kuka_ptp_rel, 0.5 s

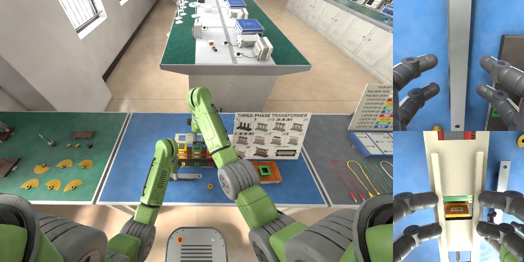R joints -22 9 64 37 122 144 -35, 541 -12 1054, -1 -1 -100, -100 1 1, 37, tips 18 -26 131, 18 27 130, -18 27 131, -18 -26 130. L joints -13 -11 24 95 127 138 -40, 418 120 902, 0 0 -100, 100 -2 0, 44, tips 18 30 147, 18 -30 146, -18 -30 146, -18 30 146. Torso joints 828. Base. Head 0 52. Camera 109 1 1668, 61 0 -79, 0 -100 0

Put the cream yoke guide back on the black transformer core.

R: PTP_REL {A1 -0.93, A2 2.50, A3 -12.35, A4 4.09, A5 7.87, A6 -10.93, A7 8.81}
R: GRIP(22.6)
L: PTP_REL {A1 0.06, A2 0.01, A3 -0.04, A4 -0.01, A5 0.08, A6 -0.08, A7 0.00}
L: GRIP(44.4)
